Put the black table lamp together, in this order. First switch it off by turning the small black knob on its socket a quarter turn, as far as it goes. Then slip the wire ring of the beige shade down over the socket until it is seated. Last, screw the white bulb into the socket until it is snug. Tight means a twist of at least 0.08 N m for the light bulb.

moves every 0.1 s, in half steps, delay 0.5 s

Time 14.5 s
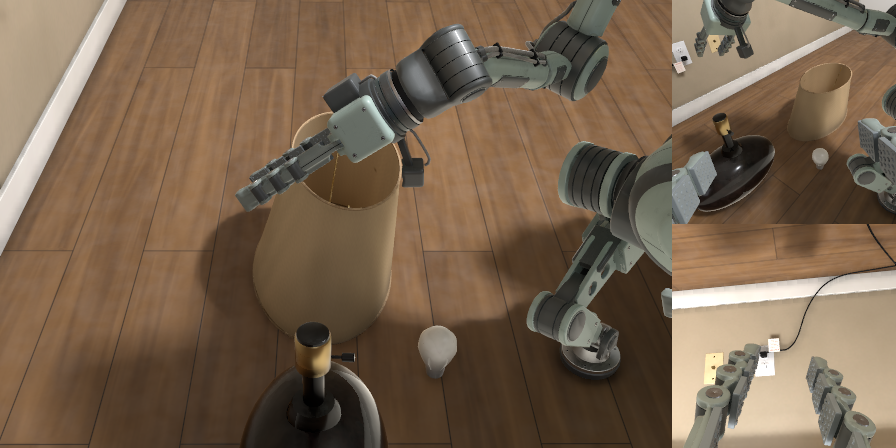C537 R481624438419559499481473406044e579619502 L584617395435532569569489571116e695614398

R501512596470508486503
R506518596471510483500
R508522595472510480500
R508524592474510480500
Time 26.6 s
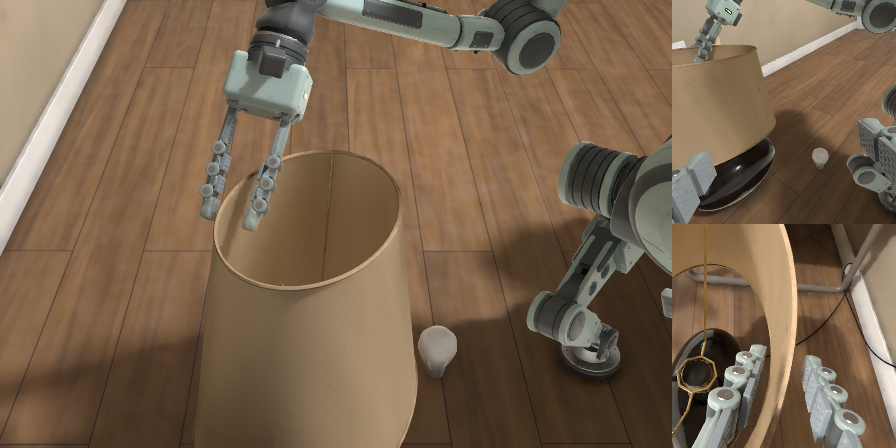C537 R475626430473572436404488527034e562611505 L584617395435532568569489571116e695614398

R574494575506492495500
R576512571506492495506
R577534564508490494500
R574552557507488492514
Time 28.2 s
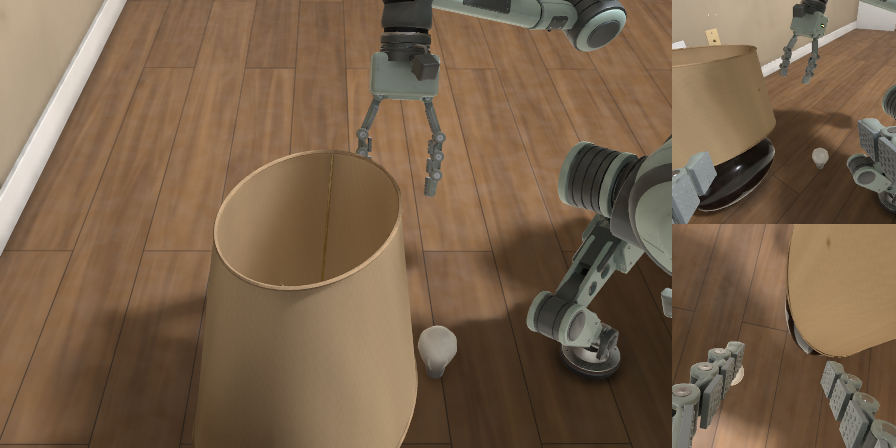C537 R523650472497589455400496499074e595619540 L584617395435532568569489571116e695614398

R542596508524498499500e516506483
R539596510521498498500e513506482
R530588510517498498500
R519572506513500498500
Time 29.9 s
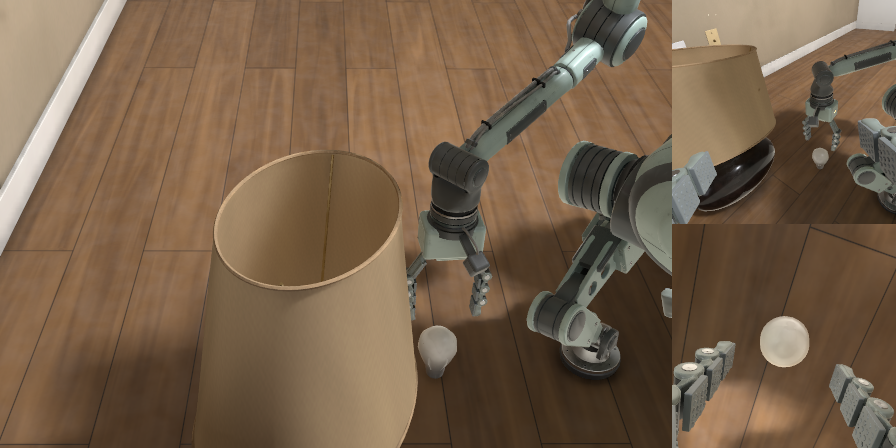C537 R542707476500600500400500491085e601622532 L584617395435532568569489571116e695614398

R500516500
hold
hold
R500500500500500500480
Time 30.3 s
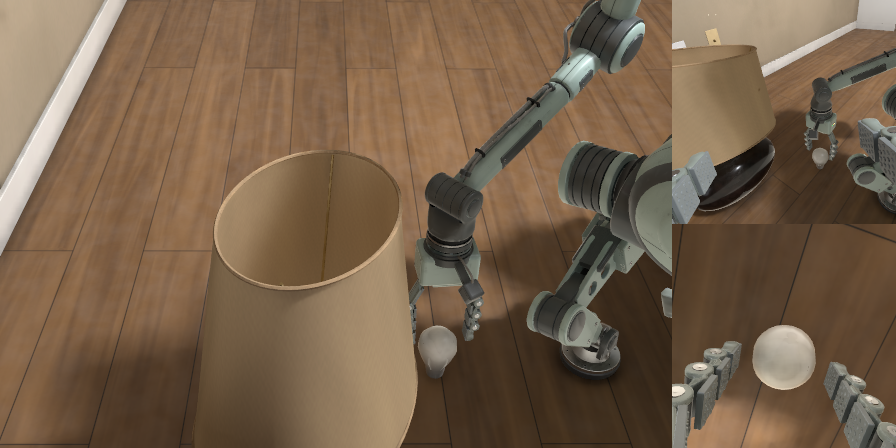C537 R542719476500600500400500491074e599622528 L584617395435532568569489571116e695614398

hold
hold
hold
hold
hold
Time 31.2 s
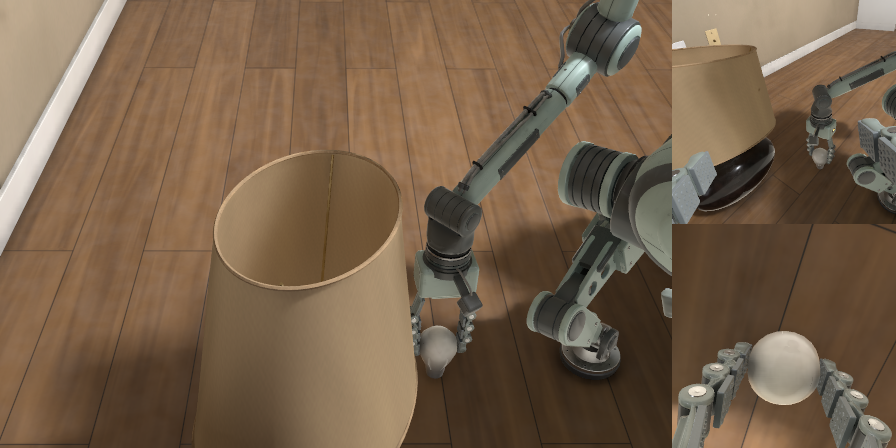C537 R542723476500600500400500491058e598623527 L584617395435532568569489571116e695614398

R479422533500490500500
R471418544500482500500
R467414546499478498500
R466412544497476499500e472474564
R463410539495476503500e473470565
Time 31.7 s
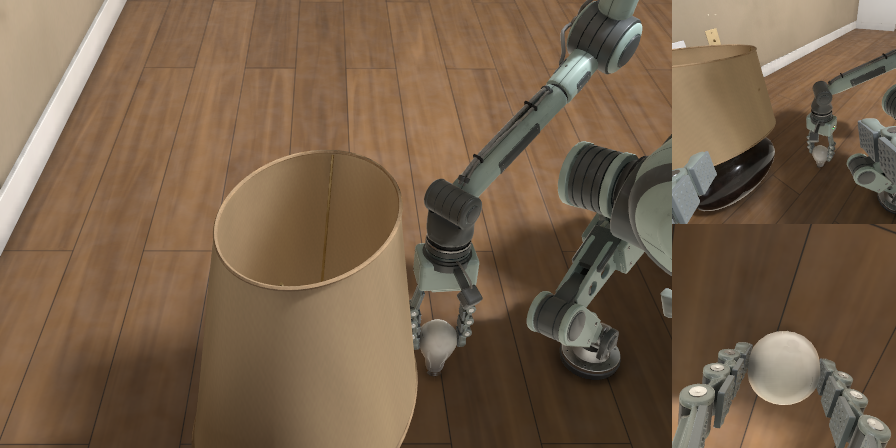C537 R541719477500600500400500490058e598622528 L584617395435532568569489571116e695614398

R465410533492476502500e477470561
R467406528490474503500e477468556
R468404521487474505500e478466554
R469402514485474505500
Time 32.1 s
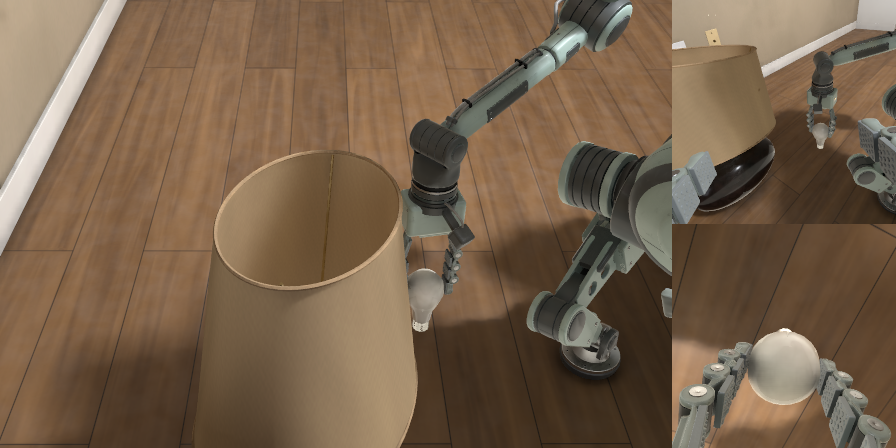C537 R535700486500600499403500477058e598619540 L584617395435532569569489571116e695614398

R471402508486472507500
R471400501484472508500
R473400496480472510500
R475404490481472512500
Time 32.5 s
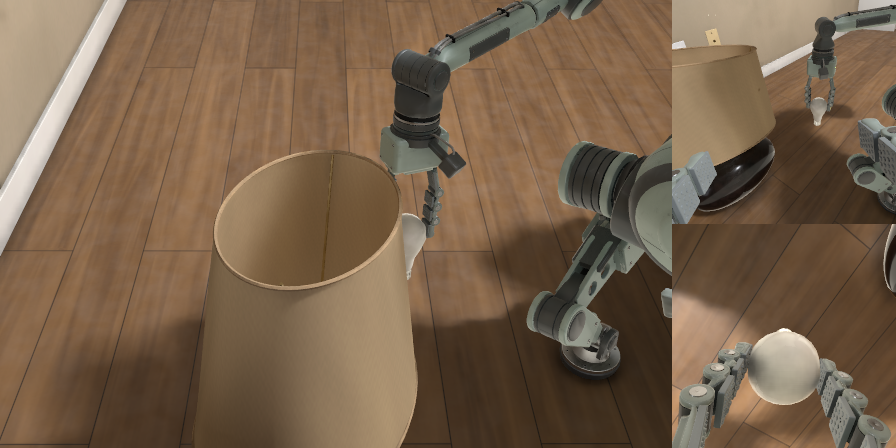C537 R528680493498600492409494459058e592613554 L584617395435532569569489571116e695614398

R476408483482472513500
R477410480482472513500
R479414477482472513500
R479416472483474515500
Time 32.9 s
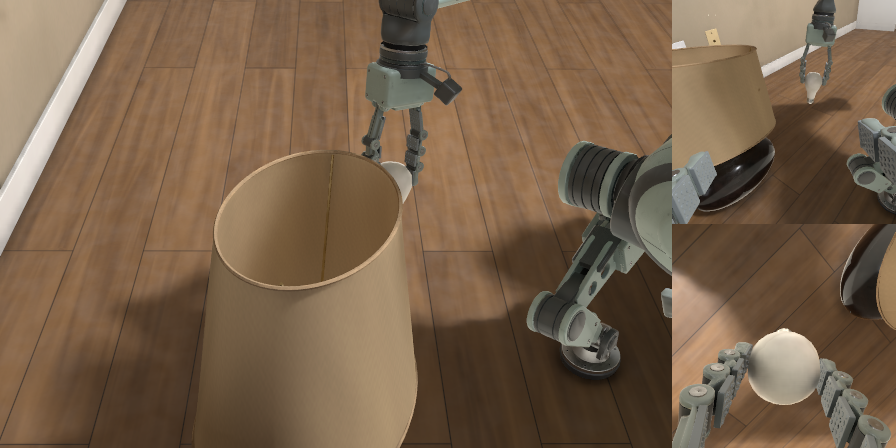C537 R521658495495598479420483443058e588606564 L584617395435532569569489571116e695614398

R479418468484474517500e470484504
R479420463485472519500
R481422458488472520500
R481426454491472518500
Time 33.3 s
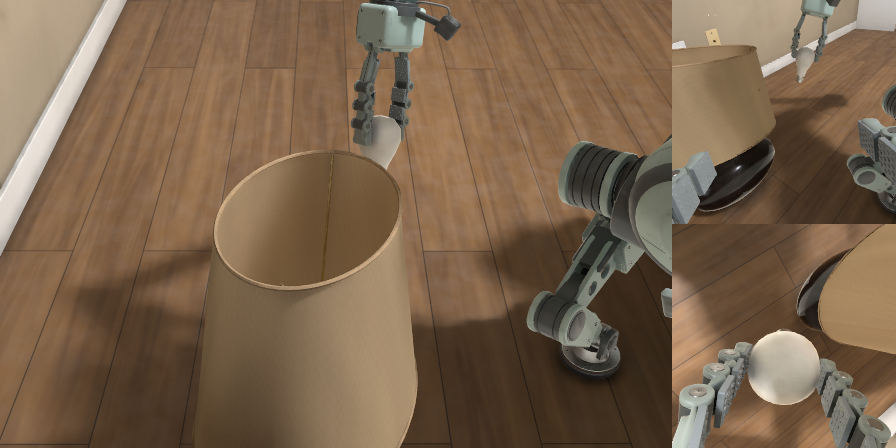C537 R516637491491593464436467431058e584601568 L584617395435532569569489571116e695614398

R481430449494472519500
R482436442498472519500
R481442436505472518500
R482452433508472516500
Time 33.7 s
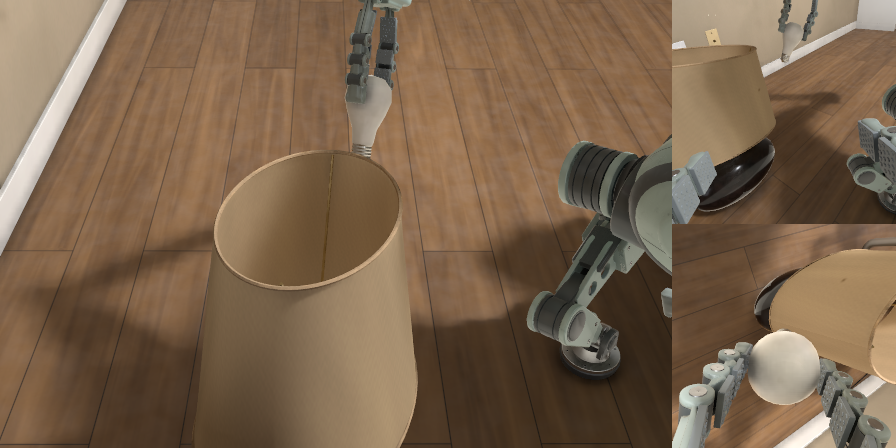C537 R512619484488587451457451424058e578597569 L584617395435532568569489571116e695614398

R484462432512472514500
R484476432517472512500
R484490432521474510500
R484502432521476507500
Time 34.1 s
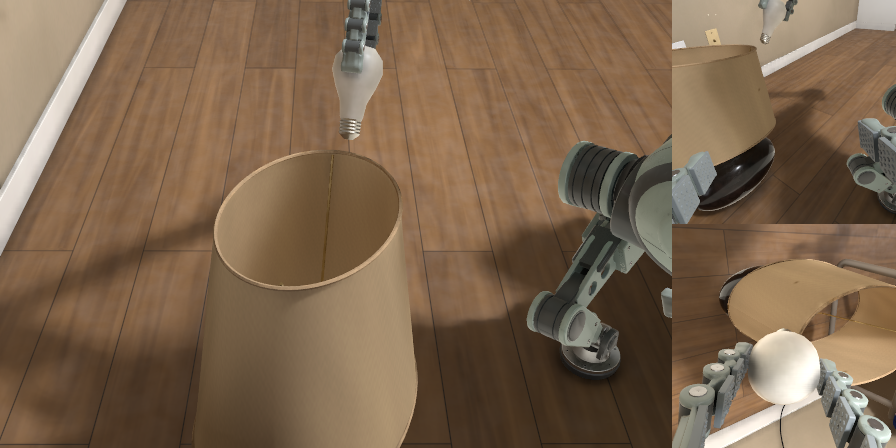C537 R508604471487584447482446418058e564592565 L584617395435532568569489571116e695614398

R486512433523476506500
R486526433524476503500
R485538431526478503500
R487550430526478503500
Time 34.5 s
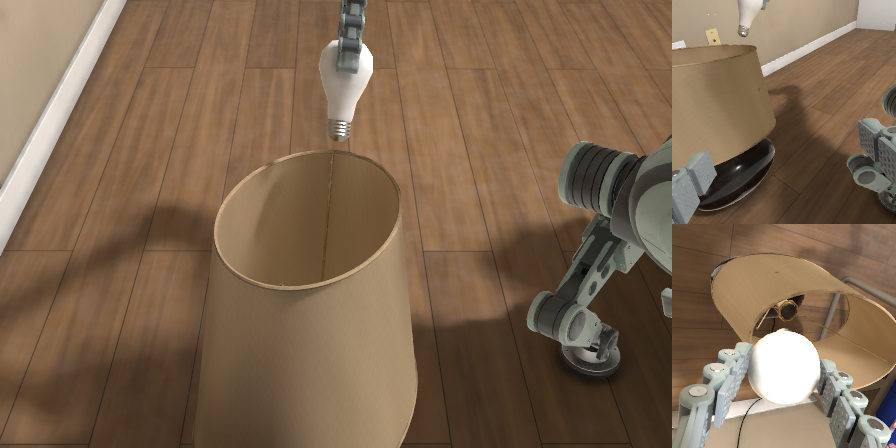C537 R504597456490589455505456410058e544580556 L584617395435532568569489571116e695614398

R489562434523476502500
R487576439522478500500
R488586445520480499500
R492592453515478499500
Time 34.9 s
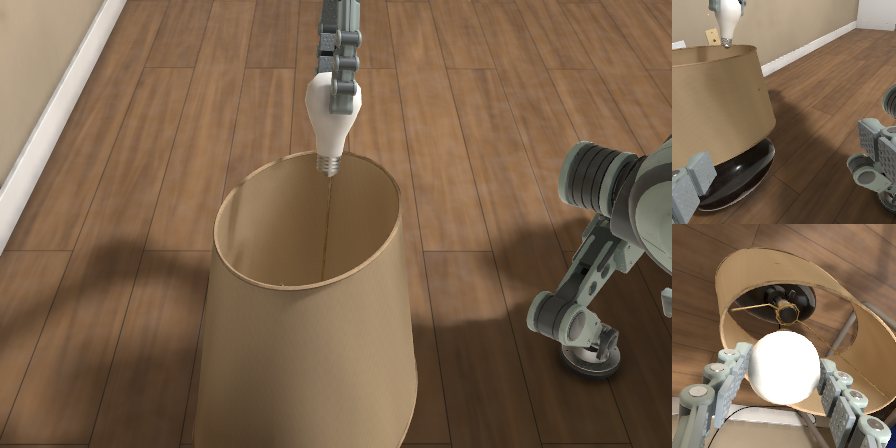C537 R501601442494596471524474406058e533578534 L584617395435532568569489571116e695614398

R491594460513478498500
R495588471511482499500
R496576484507486501500
R499546494503492501500
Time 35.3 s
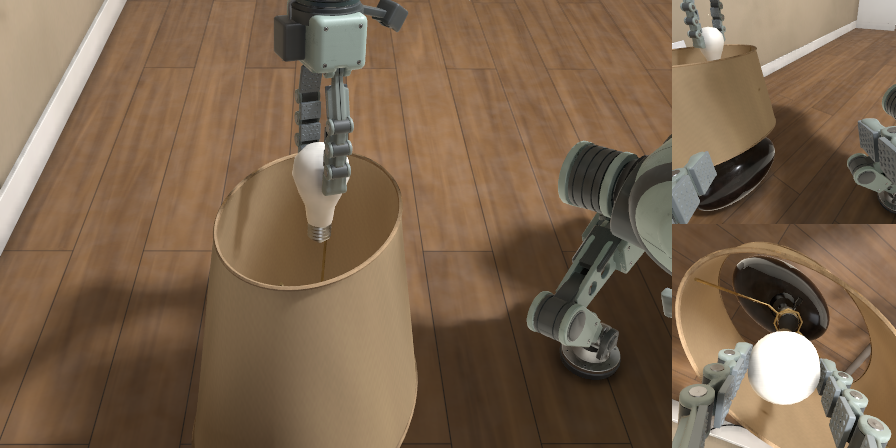C537 R498615428498599489540491409058e530579512 L584617395435532568569489571116e695614398

R501516497
hold
hold
R500514500
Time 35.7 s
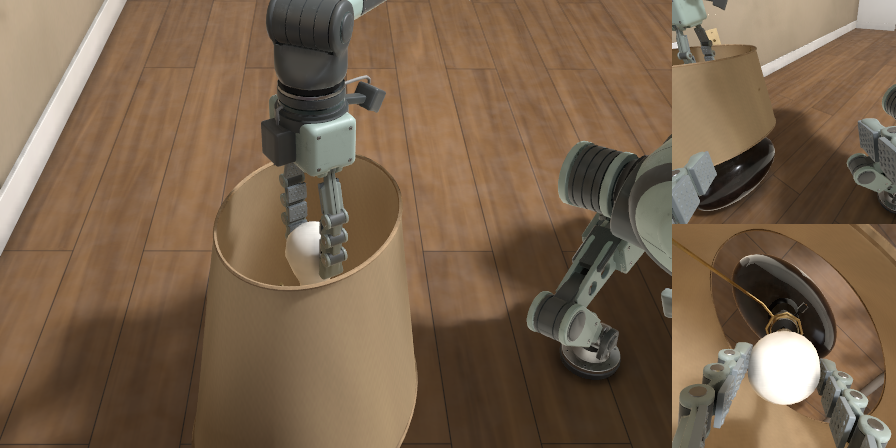C537 R496635420500600499553499415058e533580497 L584617395435532568569489571116e695614398

R500526500
R500528500
R500520500
R500516500
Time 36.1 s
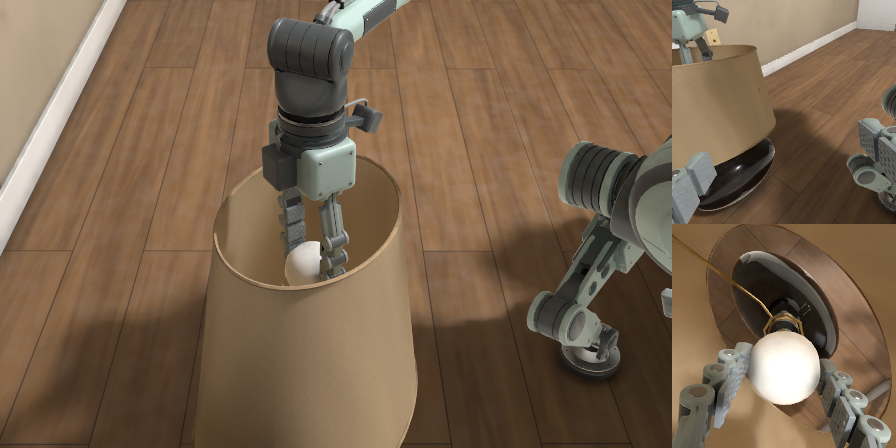C537 R496638419500600500555500417058e534581495 L584617395435532568569489571116e695614398

R500514500500508500500
R500508500500546500500
R501508502500588500500
R501508502500606500500
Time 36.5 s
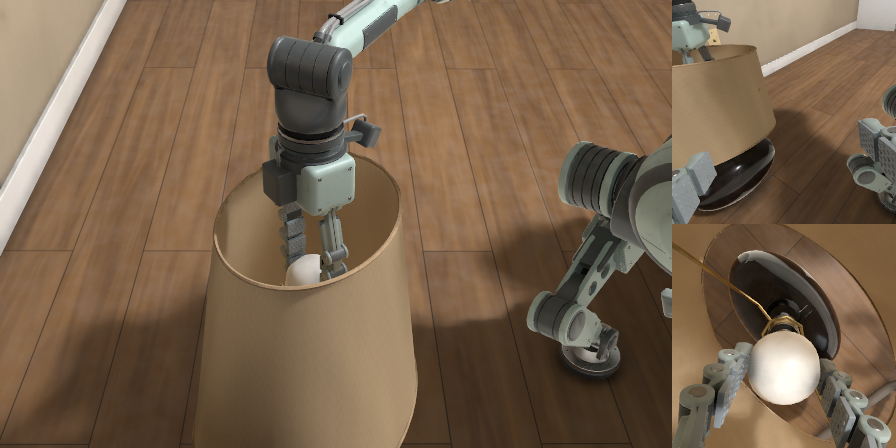C537 R496643419500600500555500417058e535583495 L584617395435532568569489571116e695614398

R501508502500608500500
R501508502500608500500e512516494
R501508502500610500500e512514494
R501508502500610500500
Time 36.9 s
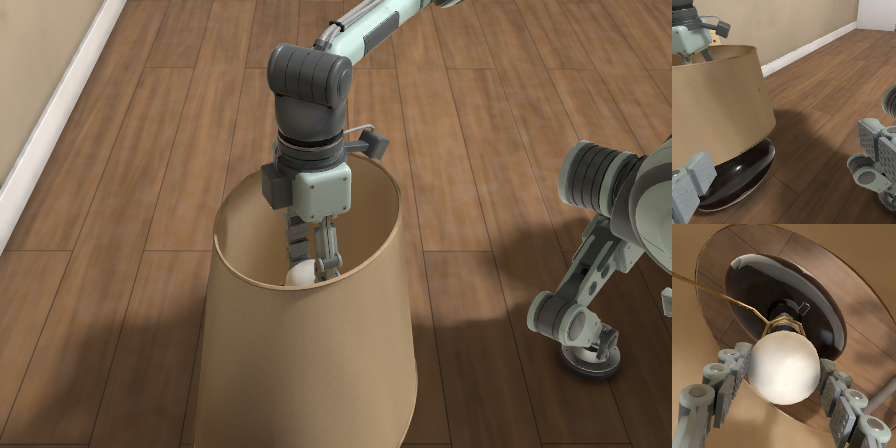C537 R495645419500600500533500406058e536584494 L584617395435532568569489571116e695614398

R501508502500610500500
R501508502500610500500
R501508502500602500500
R501508502500562500500
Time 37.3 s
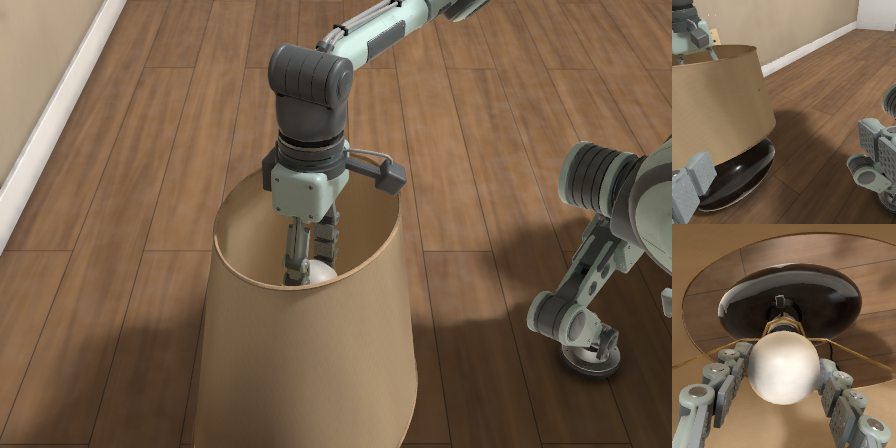C537 R495645419500600500454500411058e539588492 L584617395435532568569489571116e695614398

R501508502500522500500
hold
R501508502500502500500
hold
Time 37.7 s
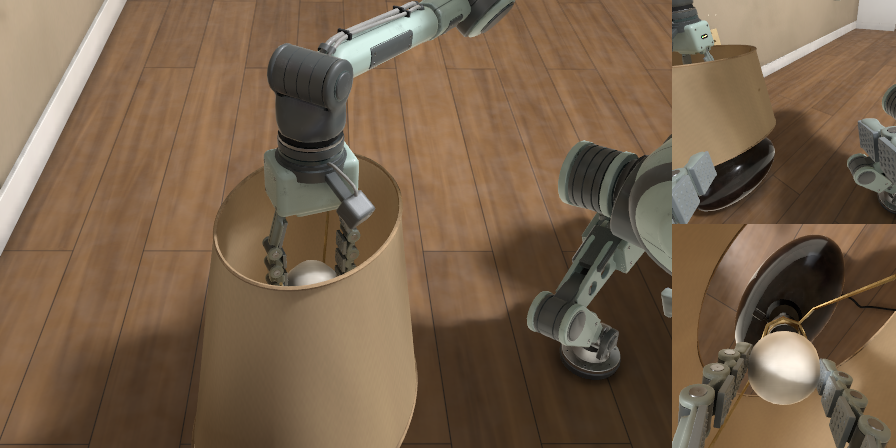C537 R495645419500600500403500474058e543591490 L584617395435532568569489571116e695614398

R501508502500500500512
hold
hold
hold
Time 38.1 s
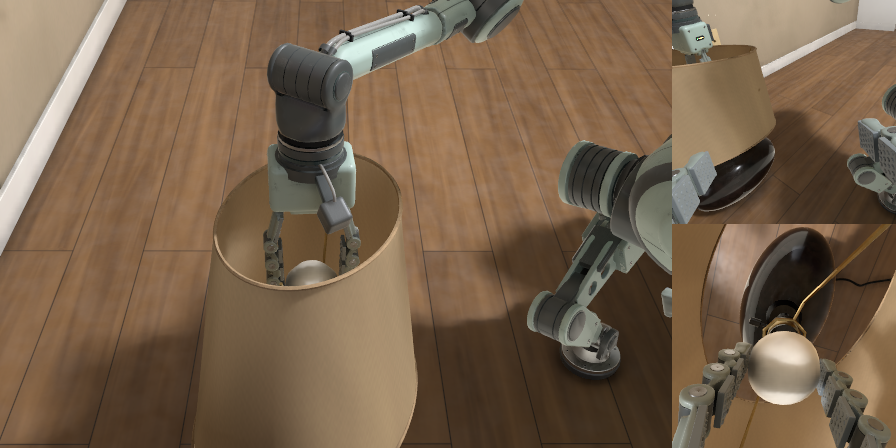C537 R495645419500600500400500492058e545592488 L584617395435532568569489571116e695614398

hold
hold
R500500500500494500500
R500500500500454500500e487490509
R499498498500414500500
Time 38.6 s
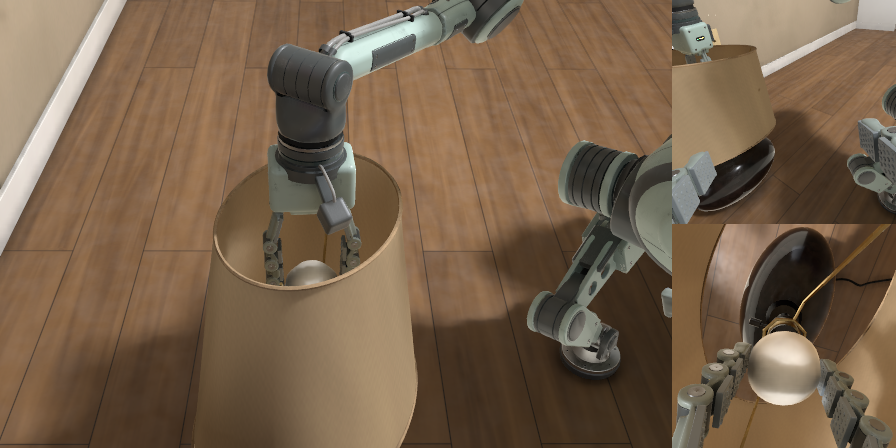C537 R496646420500600500400500492063e545593489 L584617395435532568569489571116e695614398

R500498500500396500500
R500500500500394500500
R500500500500394500500
R500498500499394498500
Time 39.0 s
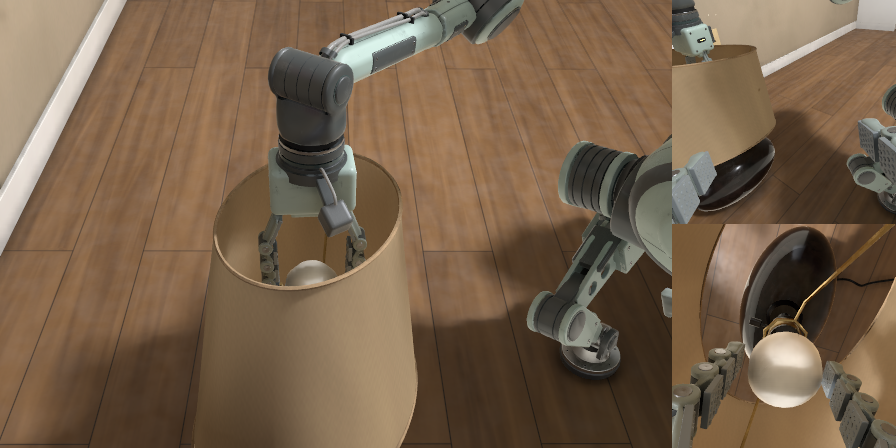C537 R496646420500600500400500490070e545593489 L584617395435532568569489571116e695614398

R500500500499394498500
R498500501500394500500e481480512
R500498500500392500500
R500498500500392500500
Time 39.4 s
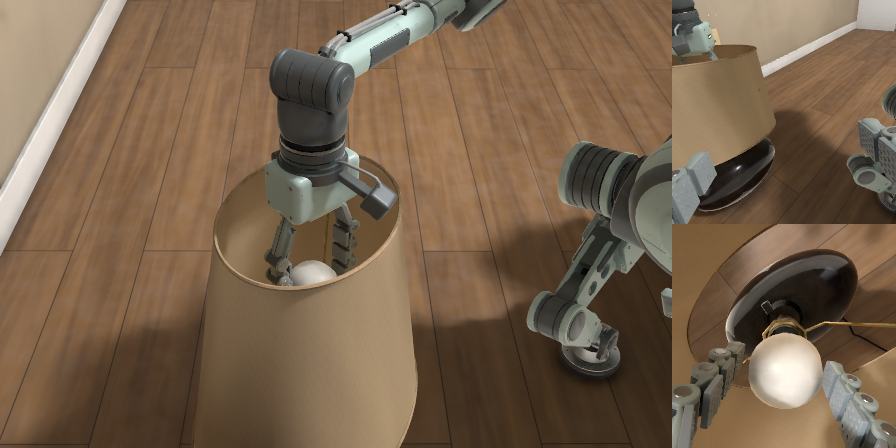C537 R496646420500600500432500426070e541590491 L584617395435532568569489571116e695614398

R500500500500394500500
R500500500500394500500
R500500500500394500500
R500498500500394500500
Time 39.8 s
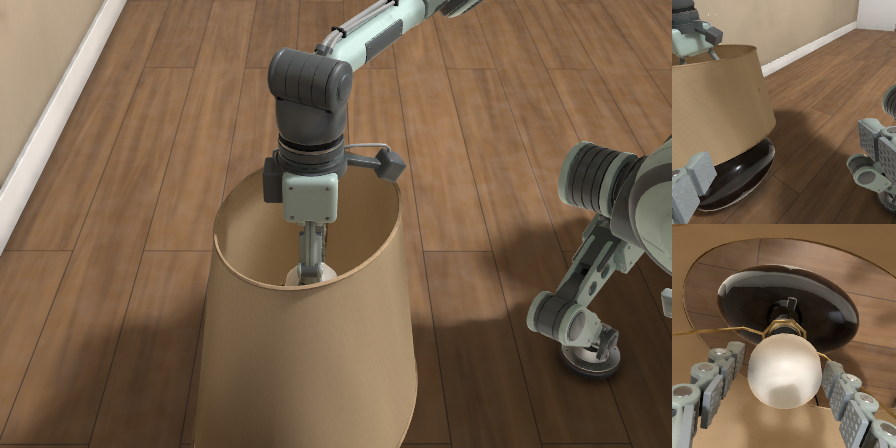C537 R496646419500600500508500400070e537586494 L584617395435532568569489571116e695614398

R500500500500394500500
R500500500500394500500
R500500500500394500500e488480504
R500498500500392500500
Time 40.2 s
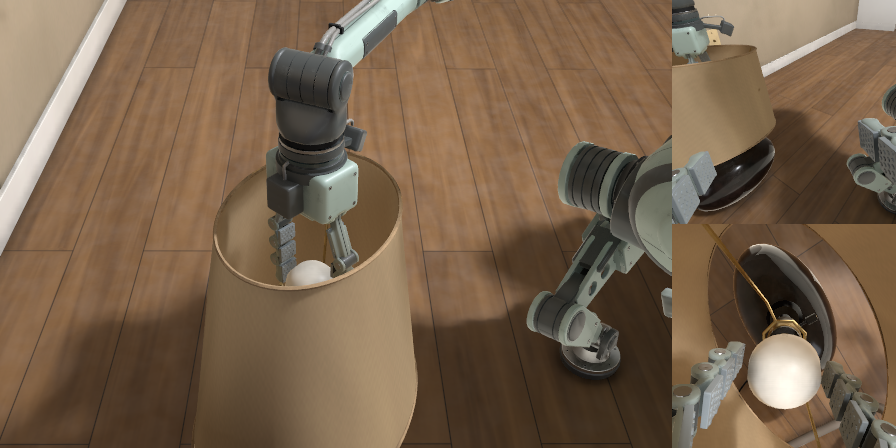C537 R496646420500600500578500438070e535583495 L584617395435532568569489571116e695614398

R500498500500392500500
R500500500500394500500
R500500500500394500500
R500498500500394500500
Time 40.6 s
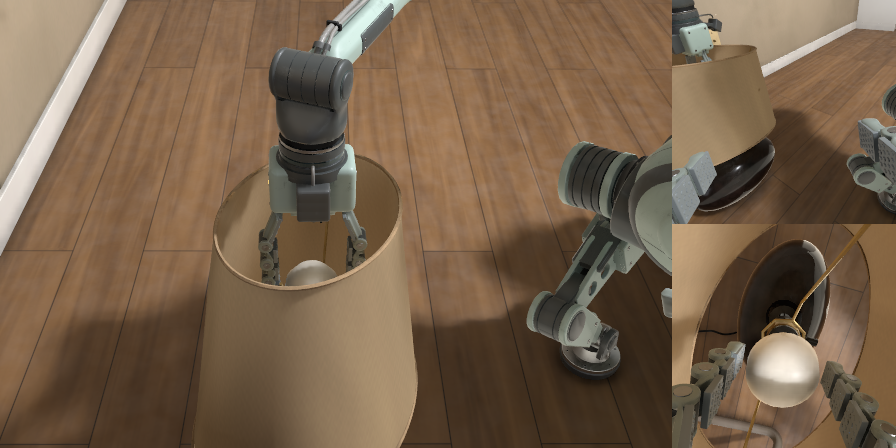C537 R496646420500600500599500515070e533580496 L584617395435532568569489571116e695614398

R500500500500394500500
R500500500500394500500
R500500500500394500500
R500498500500400500500
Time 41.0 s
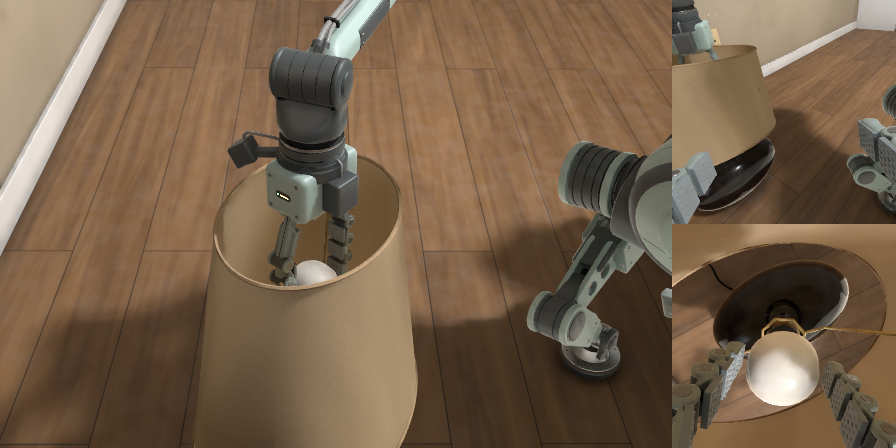C537 R496645420500600500556500583070e531576497 L584617395435532568569489571116e695614398

R500500500500438500500
R500500500
R500500500500498500500
R500500500500500500484
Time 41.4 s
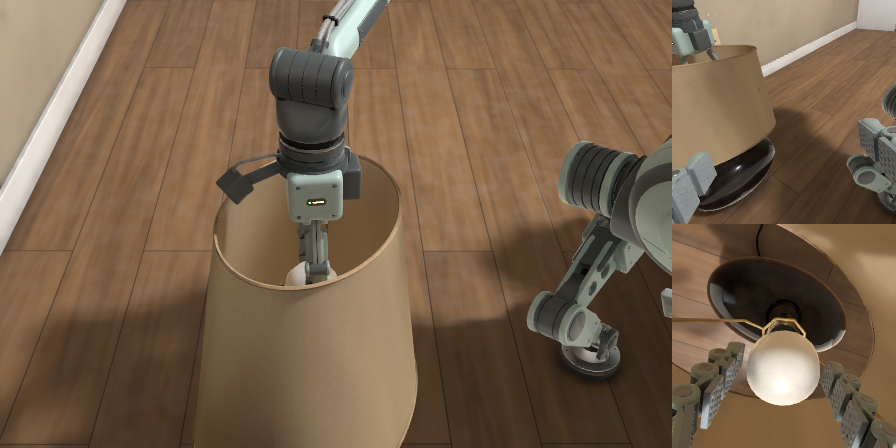C537 R496645420500600500479500598070e530574497 L584617395435532568569489571116e695614398

hold
hold
hold
hold
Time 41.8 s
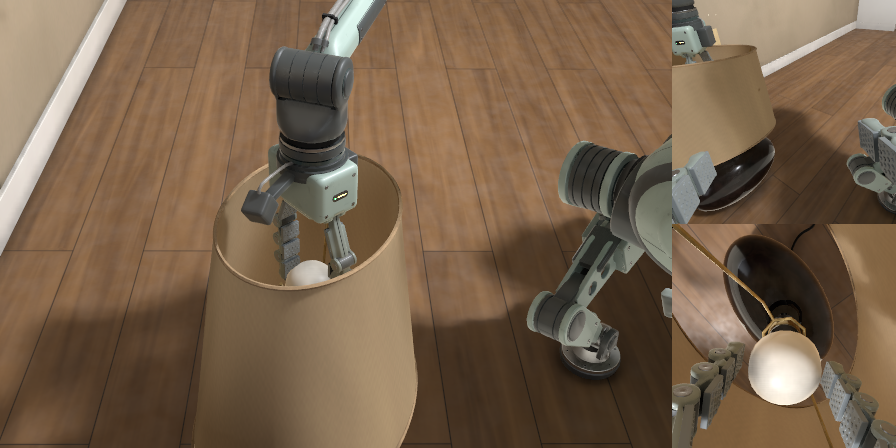C537 R496645420500600500436500576070e529573497 L584617395435532568569489571116e695614398

R500500500
hold
R500500500500500500495
hold
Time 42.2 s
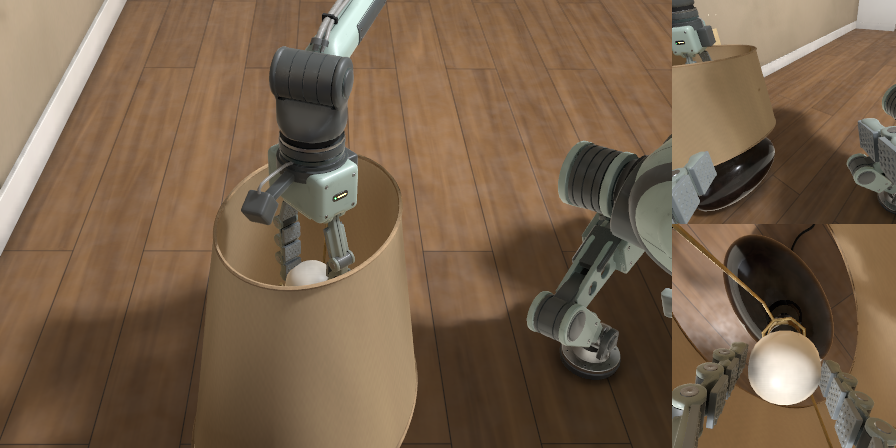C537 R496645420500600500436500576060e529573497 L584617395435532568569489571116e695614398

hold
R500502500500546500500e499498498
R500502500500592500500
R500502500500608500500
R500502500500608500500
R500502500500608500500
R500502500500608500500
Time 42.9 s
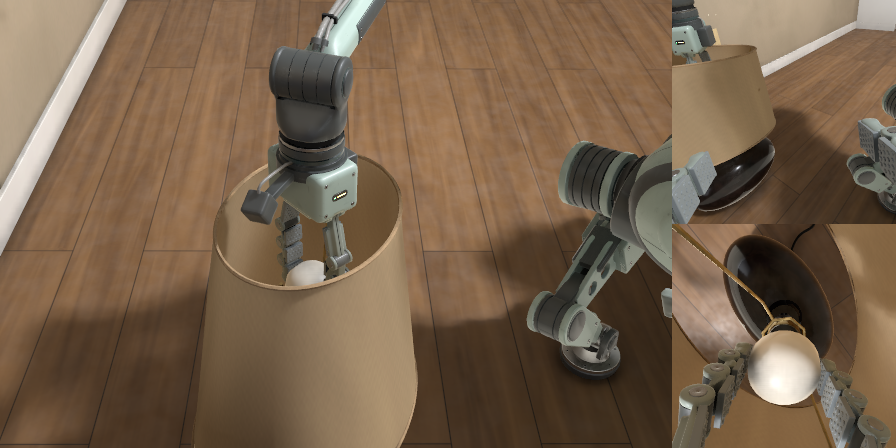C537 R496645420500600500439500579058e529573497 L584617395435532568569489571116e695614398

R500502500500608500500
R499502503500608500500e504510500
R499502503500608500500
R501502502500608500500
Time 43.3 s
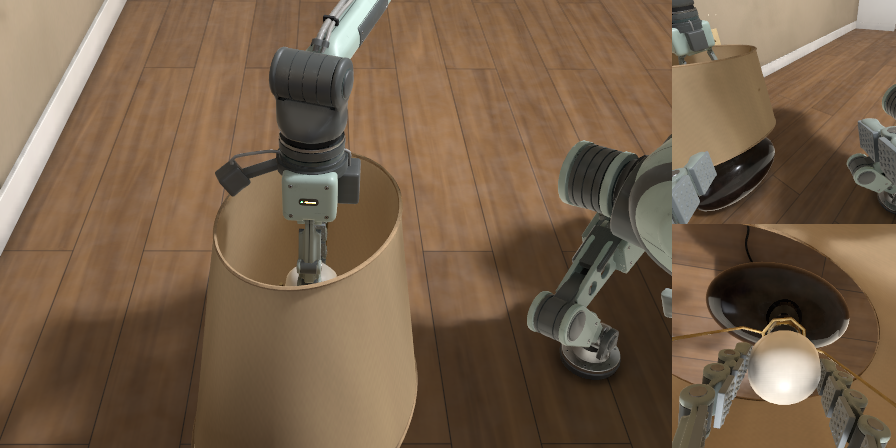C537 R496645419500600500517500599058e530574497 L584617395435532568569489571116e695614398

R500502500500608500500
R500502500500608500500
R500502500500608500500
R500502500500608500500e507510496
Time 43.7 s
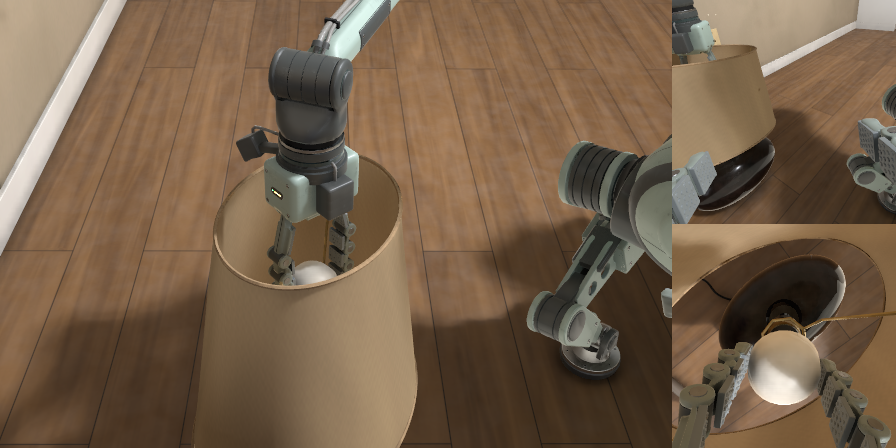C537 R496645419500600500584500554058e532577496 L584617395435532568569489571116e695614398

R500502500500608500500
R501502502500608500500
R501502502500606500500
R500502500500608500500
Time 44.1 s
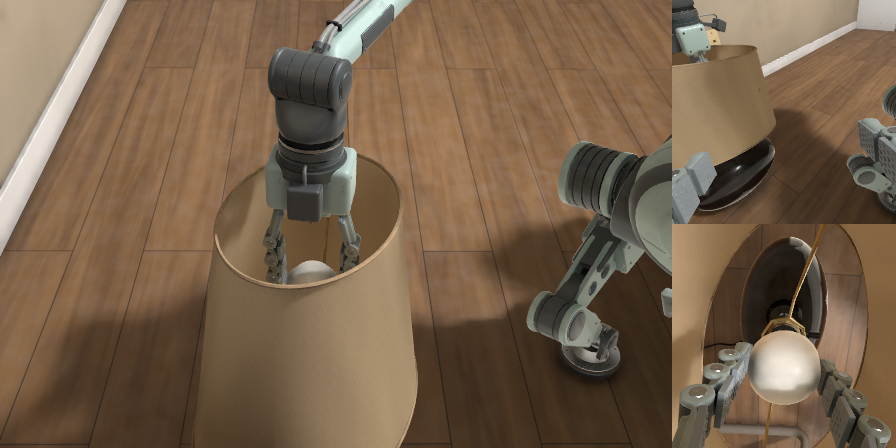C537 R496645419500600500597500474058e534580496 L584617395435532568569489571116e695614398

R500502500500608500500
R502502499500608500500e512514492
R502502499500608500500
R500502500500608500500
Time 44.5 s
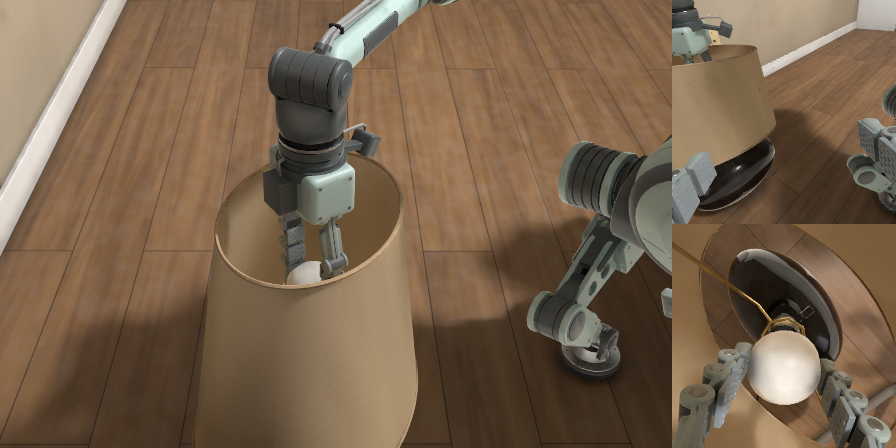C537 R496646420500600500547500411058e536583495 L584617395435532568569489571116e695614398

R500502500500608500500
R502502499500608500500
R502502499500608500500e515514490
R502502499500600500500
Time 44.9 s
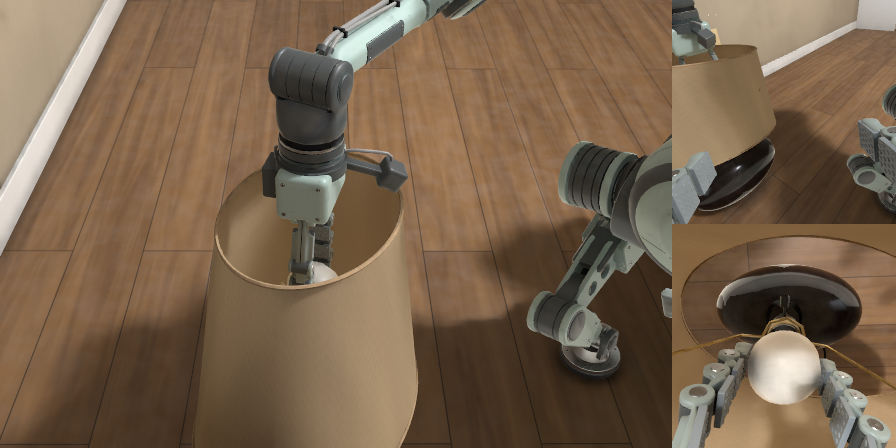C537 R496646420500600500466500406058e539587493 L584617395435532568569489571116e695614398

R500502500500562500500
hold
hold
hold
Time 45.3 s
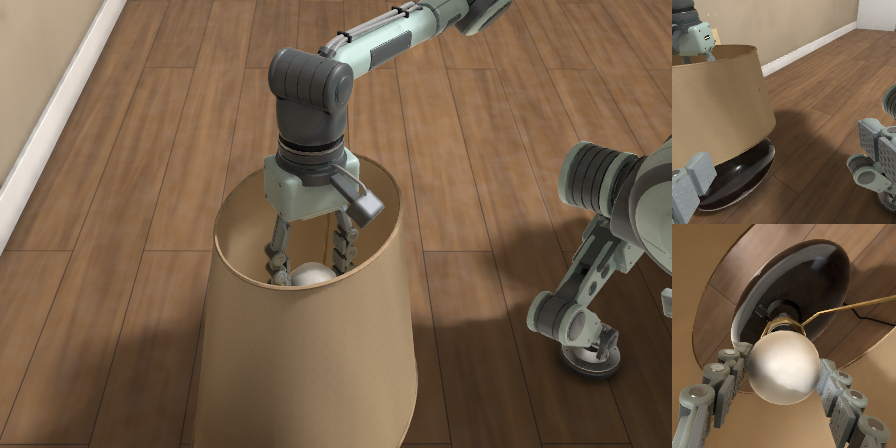C537 R496646420500600500408500462058e542591490 L584617395435532568569489571116e695614398

R502502499500500500512
hold
hold
hold
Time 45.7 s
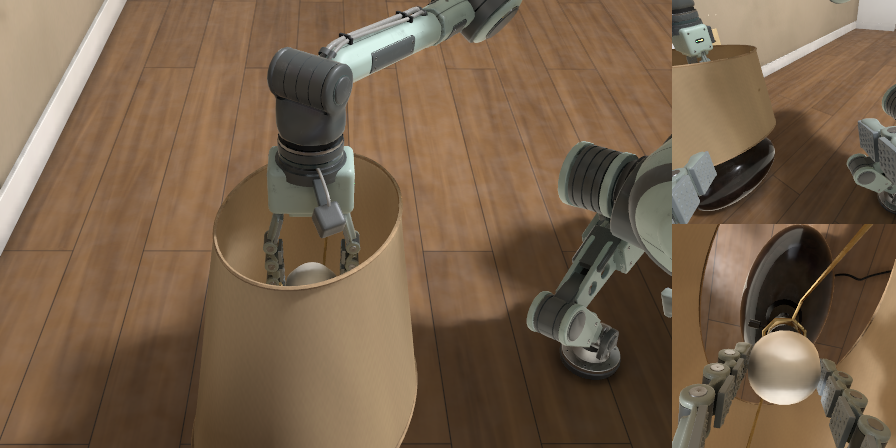C537 R496646420500600500400500499058e544592489 L584617395435532568569489571116e695614398

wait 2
R498500501500476500500
R498500501500432500500
R500498500500404500500
R500498500500396500500
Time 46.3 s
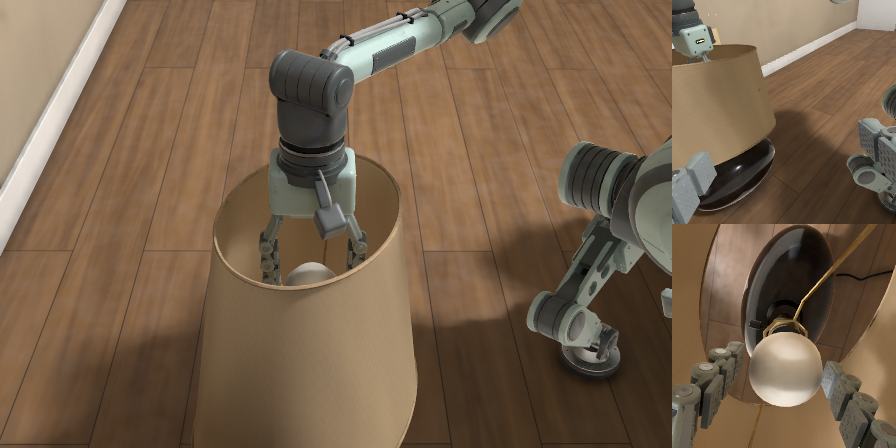C537 R496646420500600500400500499070e545593489 L584617395435532568569489571116e695614398

R500500500499396498500e480480514
R500500500499396498500
R497500499500394500500
R500500500500394500500
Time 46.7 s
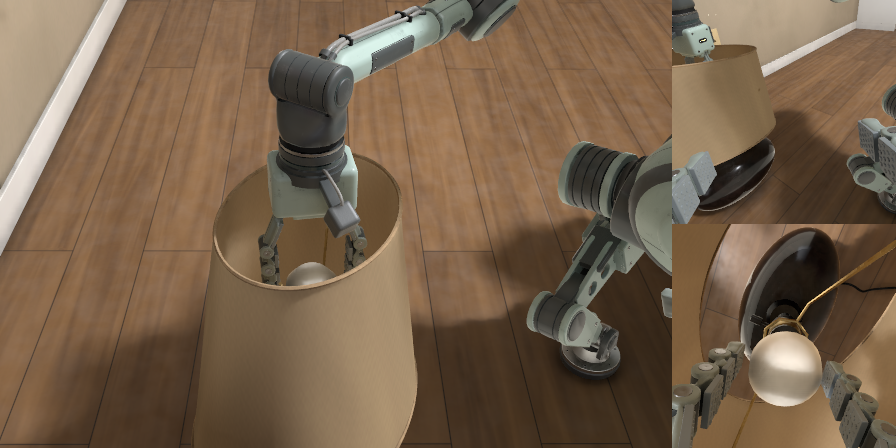C537 R496646420500600500403500475070e543592490 L584617395435532568569489571116e695614398

R500498500500396500500
R500500500500396500500
R500500500499396498500
R500500500499396498500
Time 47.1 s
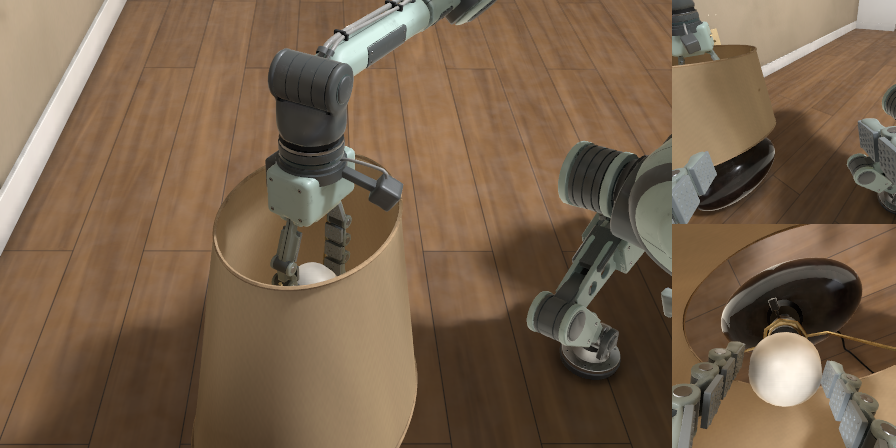C537 R496646420500600500451500413070e540588492 L584617395435532568569489571116e695614398

R500500500500396500500e486480507
R500500500500394500500
R499498498500394500500
R500500500500396500500
